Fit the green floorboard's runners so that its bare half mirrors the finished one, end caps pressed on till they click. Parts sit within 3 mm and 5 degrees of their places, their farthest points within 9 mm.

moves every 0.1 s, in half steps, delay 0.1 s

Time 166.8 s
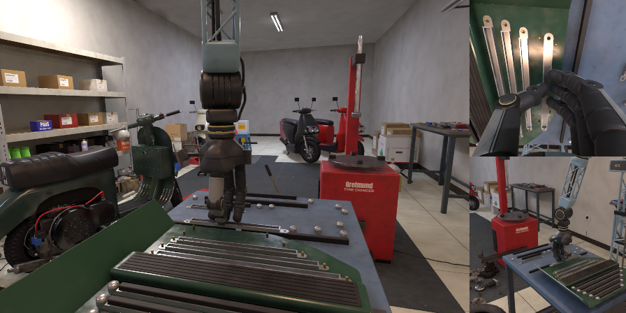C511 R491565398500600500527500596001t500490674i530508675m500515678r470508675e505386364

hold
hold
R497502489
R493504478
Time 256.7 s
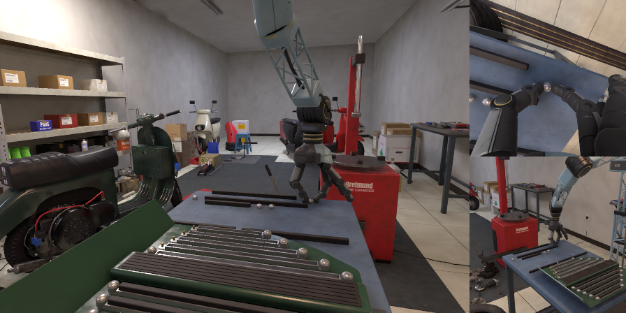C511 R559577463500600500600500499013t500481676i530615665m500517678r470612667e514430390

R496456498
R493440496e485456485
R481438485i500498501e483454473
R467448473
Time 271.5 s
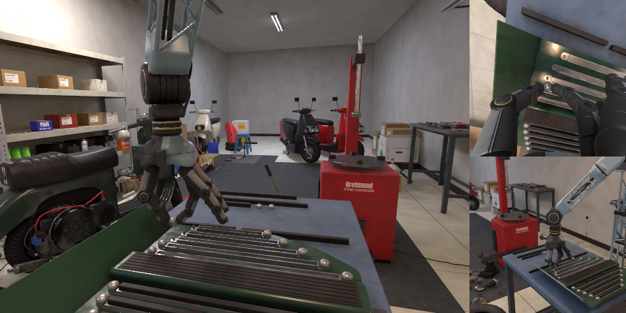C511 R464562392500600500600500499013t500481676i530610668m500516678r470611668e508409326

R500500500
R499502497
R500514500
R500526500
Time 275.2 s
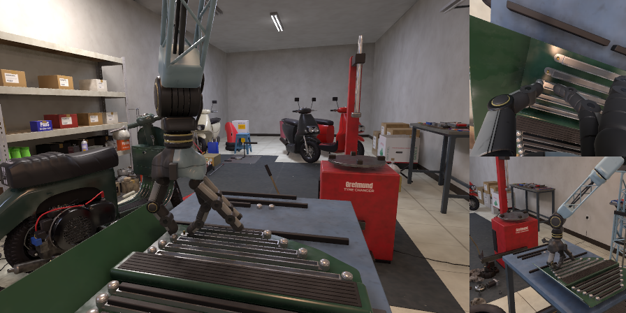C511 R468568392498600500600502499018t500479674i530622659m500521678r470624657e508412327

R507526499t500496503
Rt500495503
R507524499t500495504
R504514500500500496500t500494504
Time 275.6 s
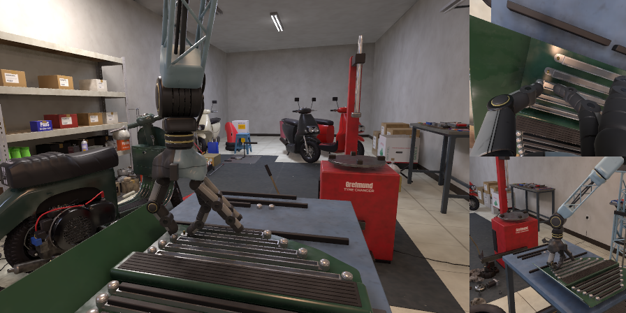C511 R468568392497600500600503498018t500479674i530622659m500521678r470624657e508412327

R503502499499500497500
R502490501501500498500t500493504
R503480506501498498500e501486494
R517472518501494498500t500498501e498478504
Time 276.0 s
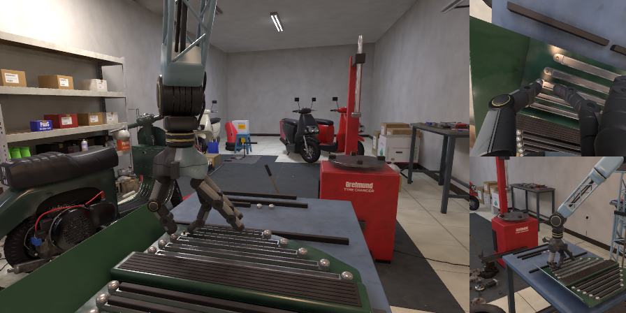C511 R468567392497600500600503499023t500475677i530622659m500521678r470624657e508411327

R538474536498490499500t500502498e495474518
R562484558498484499500t500503498e492480532
R577494573499480497500t500503498e491490543
R586498577501476498500e491490552
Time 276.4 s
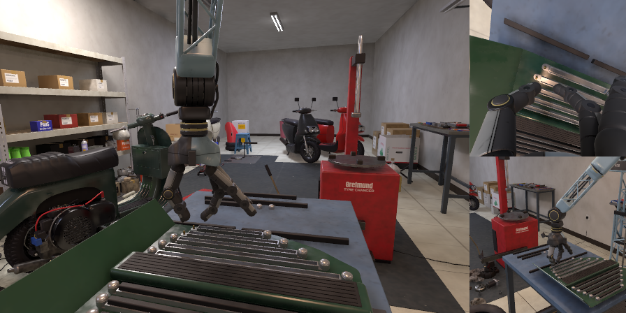C511 R477563401498600500600502507022t500475676i530622659m500521678r470624657e507406330

R589500579501476498500e491498554
R590500582501476498500e493506555
R590502582499476497500e495514556
R588500581501476498500e496514559
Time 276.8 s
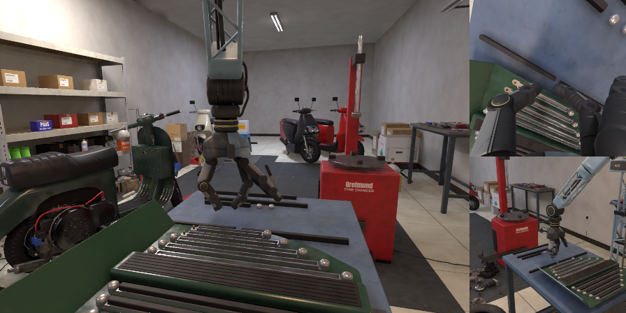C511 R495563417499600500597501524021t500476676i530622659m500521678r470624657e505406340

R588504581501476498500e498520560
R585510579501476498500e500530559
R580520574501478498500e503540558
R569532562501482498500e505546550
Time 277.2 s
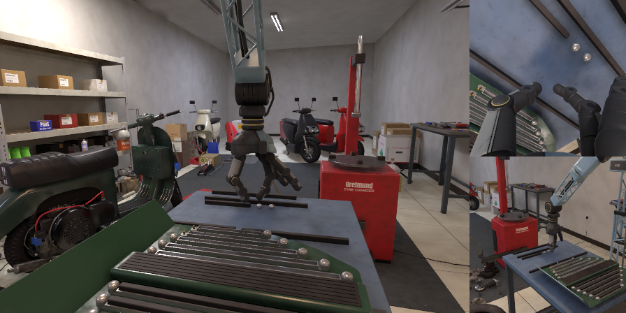C511 R512564432499600500592501540021t500476676i530622659m500521678r470624657e505409352

R554536547500486500500e506542544
R538530531500490500500e506536531
R523522521
R510512510501498498500
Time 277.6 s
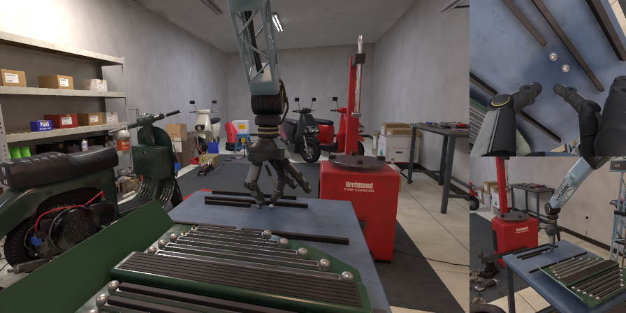C511 R522570441500600500588501548021t500476676i530622659m500521678r470624657e506418362

hold
R500500500
hold
hold
R494500511
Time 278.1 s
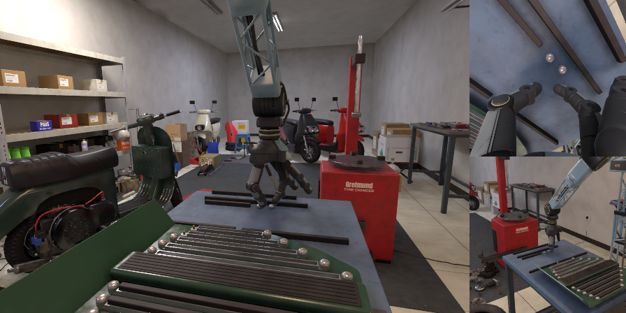C511 R523571442500600500587500549021t500476676i530622659m500521678r470624657e506420363

R490502524
R481504540
R476506549e506516535
R476508549e507518533
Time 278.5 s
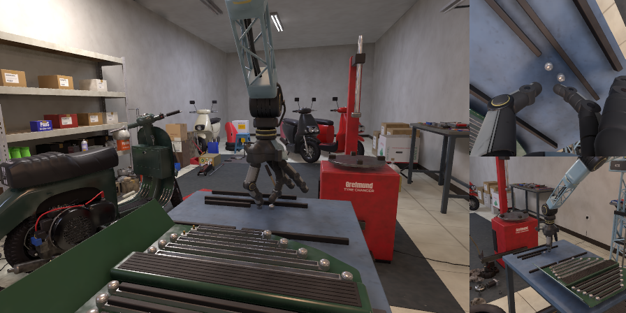C511 R520572447500600500587500549021t500476676i530622659m500521678r470624657e507420366

R482512538e507520529
R488516523e507520522
R496522512e506520514
R499524502e505520507
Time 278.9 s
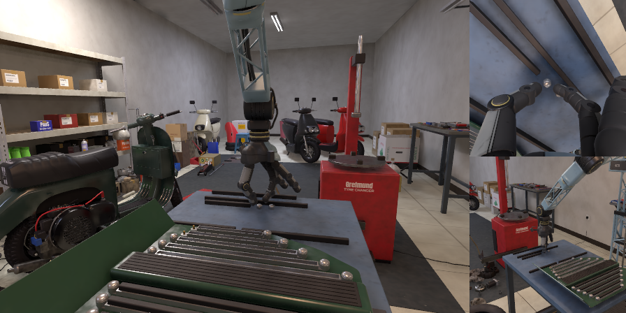C511 R517574454501600500587500549021t500476676i530622659m500521678r470624657e508424372

R500520500e504518505
R498512499
hold
hold
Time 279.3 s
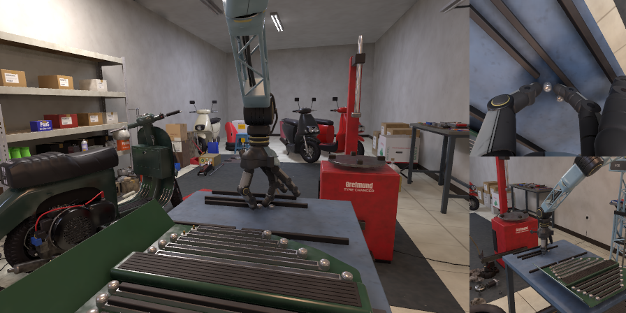C511 R516578454500600500587500549020t500477675i530622659m500521678r470624657e509427373

R502502501t500503500i500503498m500497500
R502500501500500500500t500504500m500496500
Rm500496500
Rt500504500m500496500
Rt500499500m500499500
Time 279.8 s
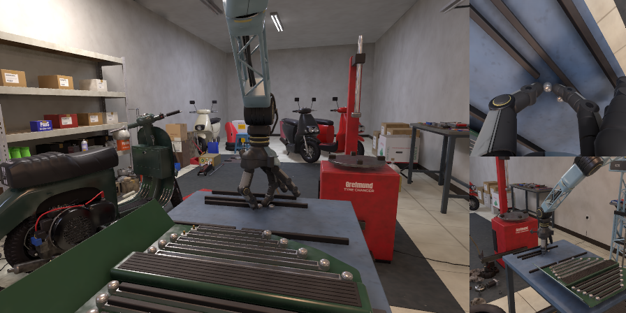C511 R517578455500600500587500549015t500480676i530624657m500518678r470624657e509427373

Rt500502499i500497502m500496498r500497502
Ri500494505r500493506
Rt500503499i500493506m500496498r500493506
Rm500497499r500494505
Ri500494505r500493505
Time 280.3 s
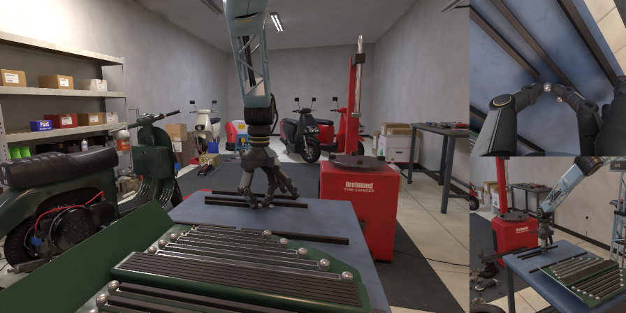C511 R517578455500600500587500549013t500480675i530620661m500517677r470619661e509427373

Ri500493505r500494505
R500494500r500495504
R500482500
R496464498i500498501r500499500
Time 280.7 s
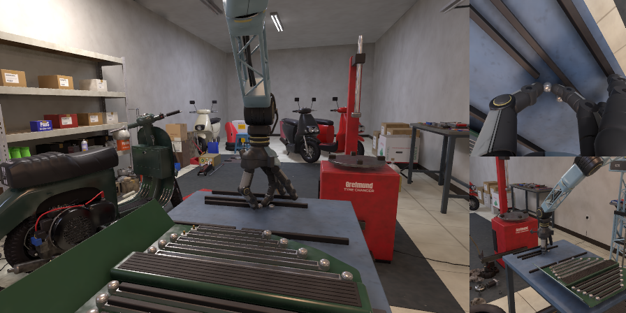C511 R517577455500600500587500549013t500480675i530613666m500517677r470613667e509427373

R494444494500502500500e489456483
R486436484500504500500r500499500e487452473
R475442471500508500500e488454459
R459460453500512500500e490462451
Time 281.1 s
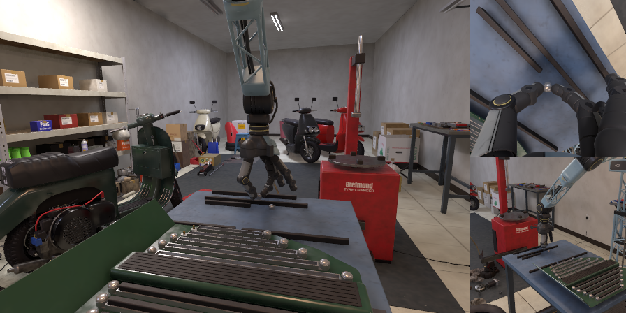C511 R515568453500600500588500547013t500480675i530611667m500517677r470611667e507419370

R442478435500518500500e492472443
R430492422498522499500e494474435
R423498414498522499500e496480430
R423500411500522500500e498486431
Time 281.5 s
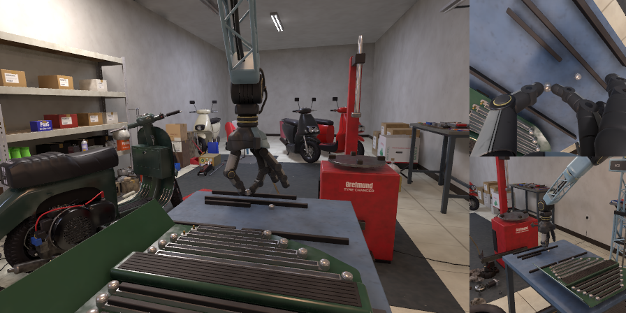C511 R505562442500600500593500537013t500480675i530611667m500517677r470610668e505412359

R423498411500522500500e501488430
R424500412500524500500e502492436
R422498413500524500500e505492435
R423500414500522500500e507500436
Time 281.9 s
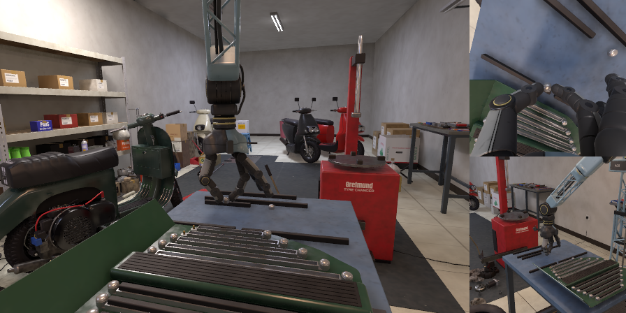C511 R490562424500600500598500522013t500480675i530611667m500517677r470610668e505410345

R425500415499522502500e508500443
R434502424499520502500e507504452
R443498436499518502500e507504456
R456498451500514500500e506508467
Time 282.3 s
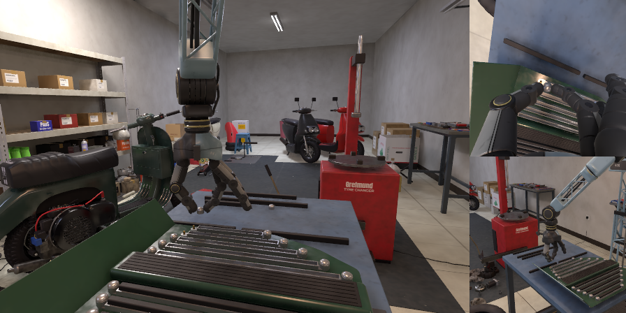C511 R475562407500600500600500506013t500480675i530611667m500517677r470610668e507410333

R469498465500510500500
R482500479
hold
hold
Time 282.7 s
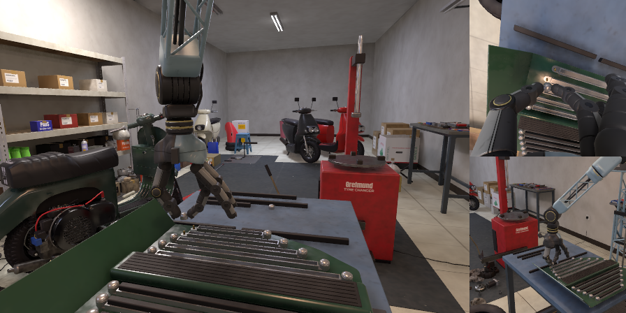C511 R468562399500600500600500499013t500480675i530611667m500517677r470610668e508411328

hold
R499512502
R499526502
R501534503
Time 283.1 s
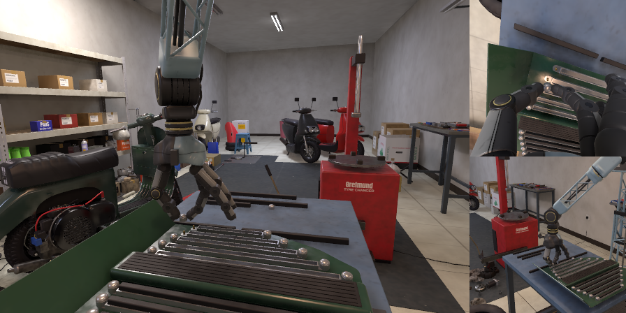C511 R468563399500600500600500499013t500480675i530611667m500517677r470610668e508411328

R500532500
R502524501
R500514500
hold
